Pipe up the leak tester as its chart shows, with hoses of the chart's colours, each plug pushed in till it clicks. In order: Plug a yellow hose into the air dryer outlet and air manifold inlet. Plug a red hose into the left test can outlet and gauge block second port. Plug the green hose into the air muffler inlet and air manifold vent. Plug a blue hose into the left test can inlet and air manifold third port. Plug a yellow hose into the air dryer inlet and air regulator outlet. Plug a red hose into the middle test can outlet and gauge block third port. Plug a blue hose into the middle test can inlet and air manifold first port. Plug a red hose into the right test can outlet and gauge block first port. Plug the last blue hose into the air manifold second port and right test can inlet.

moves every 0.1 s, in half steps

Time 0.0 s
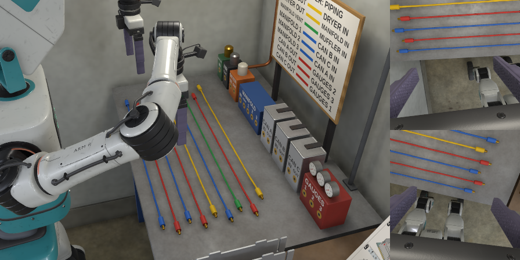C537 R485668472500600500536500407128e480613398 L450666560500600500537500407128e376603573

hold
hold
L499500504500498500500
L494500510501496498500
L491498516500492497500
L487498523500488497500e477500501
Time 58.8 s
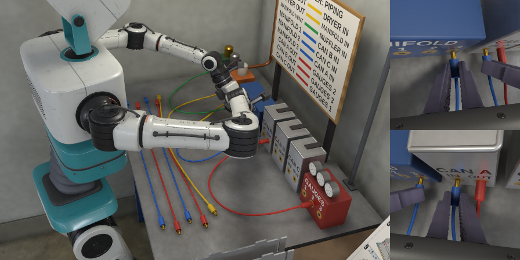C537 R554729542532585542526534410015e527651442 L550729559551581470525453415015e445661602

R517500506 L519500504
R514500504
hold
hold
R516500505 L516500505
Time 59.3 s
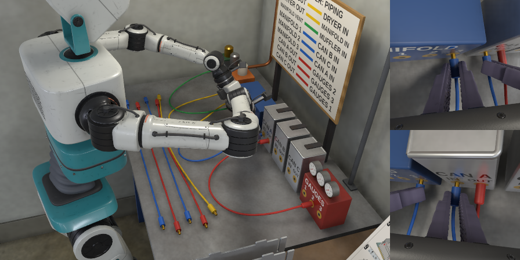C537 R555729542532585542527534410015e527652442 L551729559550581470525453415015e446662600

R524500507 L524500507
R527500509 L526500507501498498500
R532500510501500498500 L530500509
R532502510 L530500509
R521500508 L520500505
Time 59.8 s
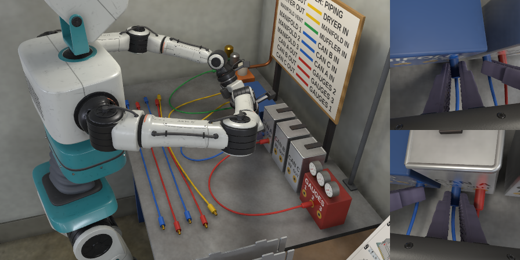C537 R557729543530586541527534410015e527652444 L553729560548582470525454415015e449663597

R511500504 L510500503
R500500500 L498500499
R497500501 L496500500
hold
hold
hold
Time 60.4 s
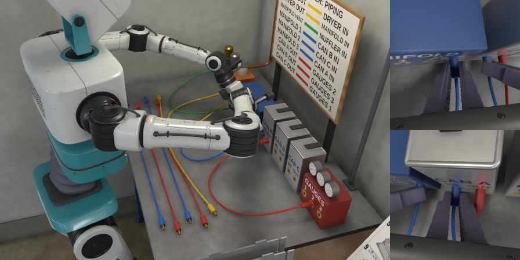C537 R557729543532585542527534410015e527652443 L553729559551581470525453415015e447662599

hold
R497500501
R496500500
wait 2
R495498501500500500510 L496500500500500500510
R495498501500500500508 L496500500500500500508
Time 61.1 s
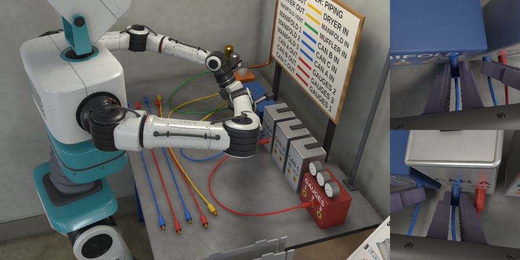C537 R557729543532585542526534410015e527652443 L553729559551581470525453415015e447662600

hold
hold
R501500498
hold
R498494496 L493488500
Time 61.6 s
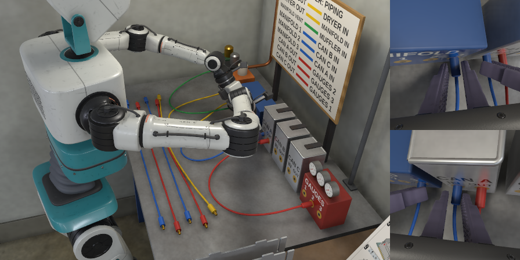C537 R556729543532585542527534410023e527652443 L552729559551581470525453415023e447662600

R491480492 L482468503
R484462484498502499500 L470458519502494501500e478464533
R481450474497508501500 L457458540504486505500e465452542
R483458471496514500500 L451470554506476506500
R490482470492522498500 L455488564508470507500
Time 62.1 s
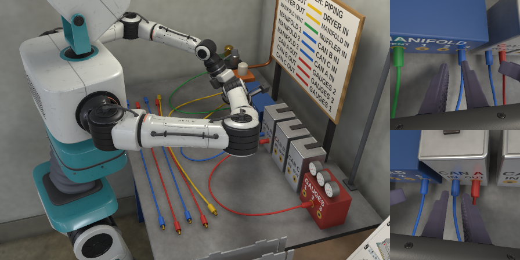C537 R552720538535586538521533408023e527646438 L543720567552583478535456417023e439653609

R496500472489526498507 L460502567509468508507
R498504473491528499500 L459506569511468509500
R499504471491528499500 L457504567511466509500e476474516
R499504471489526498500 L457504567511466509500e480476514
R499504471489526498500 L457504567509466508500e484484511
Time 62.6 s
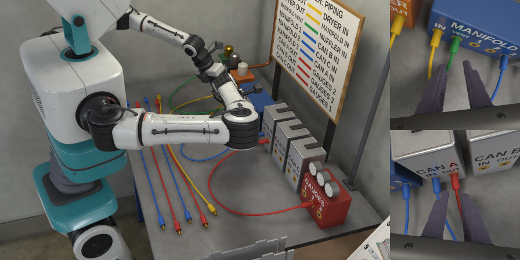C537 R552720530544588520497524403023e527645443 L532720586549587503563467429030e432647615

R500504472489528498500 L457504567509466508500e485486510
R500506472489528498500 L457504567511466509500e486486508
R500506472490528497500 L457504567511466509500e490488505
R502504473492528498500 L455504566509466508500
R502504473491526499500 L454504565509466508500
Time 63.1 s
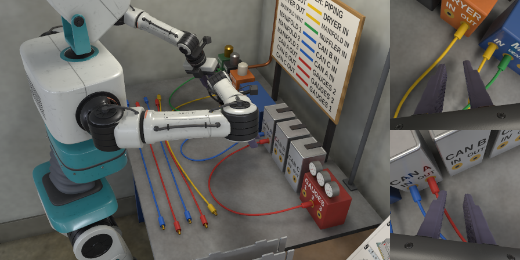C537 R552721522548588500472516405030e527645449 L519721605538589526585478451030e427644618

R502504473489526498500 L455504566511468509500
R504504474489528498500 L455504566511468509500
R505504473489528498500 L454504565511466509500e497492501
R504504474490526497500 L454506565511466509500e497492501
R506506475492526498500 L454504565509466508500e500496500
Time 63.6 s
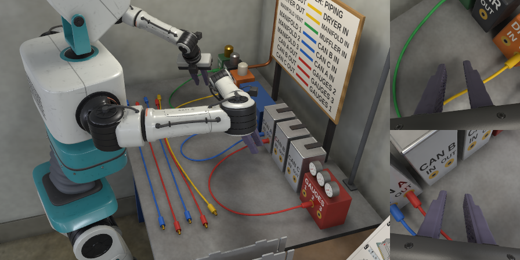C537 R553722515547586479448508415030e527646456 L507723623520588544597489479030e426643619

R507506476492526498500 L452504564509466508500
R508504475489528498500 L452504564511466509500
R508502475489528498500 L452504564511466509500
R507504476492526498500 L453504563511466509500
R506506475492526498500 L452504560511466509500
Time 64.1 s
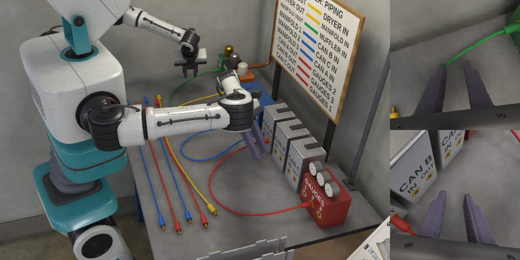C537 R555724508540582461428502431030e526648462 L493724642496584555599497511030e426644619

R505504480492522498500 L458504554510470506500e508502495
R504502486494516499500e498500520 L467502543507478504500
R503500490496510500500e499494513 L480500525505486503500
Re499498506 L490500508
hold
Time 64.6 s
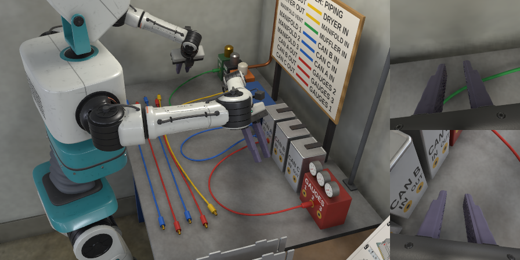C537 R556724504535580451419500441030e525649466 L486725651483580557596500529030e427645618

L502498501500500500500
hold
hold
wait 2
R503500499
hold
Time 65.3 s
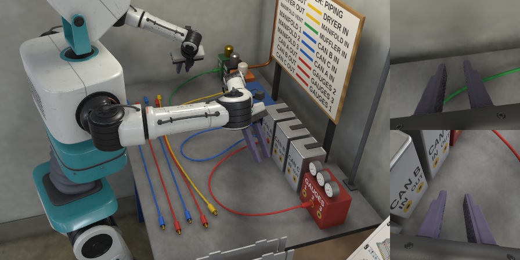C537 R556724504535580451419500441030e525649465 L486724651483580557596500529030e427645618

hold
hold
B497500499
B486500495
B472500490
B459501485
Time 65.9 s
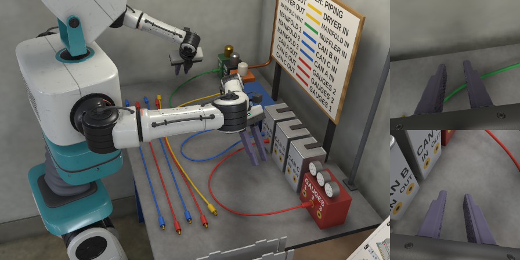C537 R551725499534580451418499442030e519649460 L484725647483580557596500528030e424645614

B449501481
B444501479
B442501479
R501500498 B444501479
B451501481
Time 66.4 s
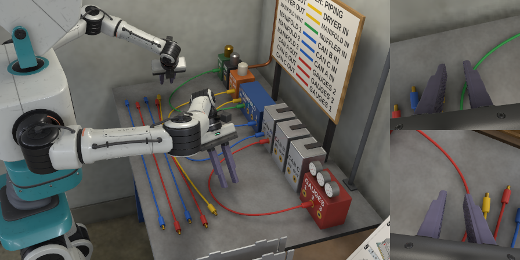C537 R524724473531580448414500449030e490649437 L468724626488580559598500520030e407645598

R501502503 B461501485
B473500490
L501504503 B487500495
hold
hold
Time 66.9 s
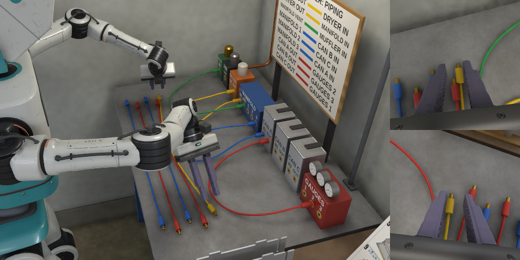C537 R512724463529580447412500452030e477649428 L461724617490580559599499517030e399645592

hold
hold
hold
R500500500
hold
hold
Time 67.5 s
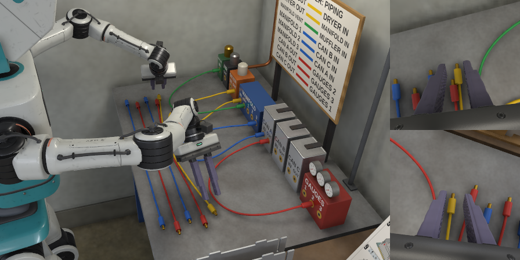C537 R513725463529580447412500452030e477649428 L462724618490580559599500517030e399645592

R500508500 L500518509500500500494
R502516501 L501540518
R501526503 L500552520
R502532501 L501550513500502500500
R500536500500502500500 L508538506
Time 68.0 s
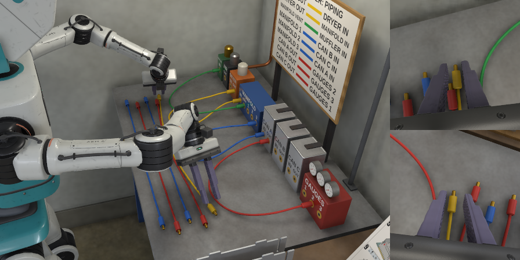C537 R513730463529580447412500452030e477652430 L462734621490580559599500517024e400651591

R500536500 L515524500
R502532501 L518512495
R502524501 L514506489
R500516500 L509502484
R498510499 L502500486
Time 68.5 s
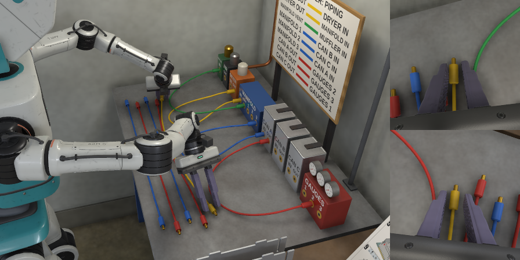C537 R513737463528580447412500453030e476656431 L465738619490580559599500516024e404654588

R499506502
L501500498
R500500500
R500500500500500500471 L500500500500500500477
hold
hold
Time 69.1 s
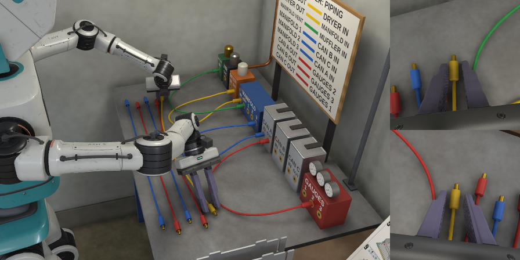C537 R513738463528580447412500453030e476656432 L465738618490580559599500516024e404654588

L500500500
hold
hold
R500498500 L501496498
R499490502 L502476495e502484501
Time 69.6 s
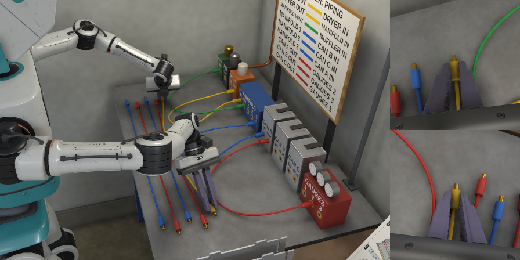C537 R513738463528580447412500453015e476656432 L465737618490580559599500516015e404653588

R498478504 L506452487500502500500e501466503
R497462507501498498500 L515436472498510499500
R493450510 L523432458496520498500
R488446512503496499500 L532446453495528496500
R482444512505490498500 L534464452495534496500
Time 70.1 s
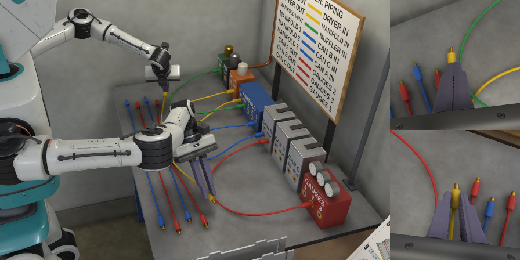C537 R511726466531580450414502450015e477651430 L472721608503581558600497498000e402644590

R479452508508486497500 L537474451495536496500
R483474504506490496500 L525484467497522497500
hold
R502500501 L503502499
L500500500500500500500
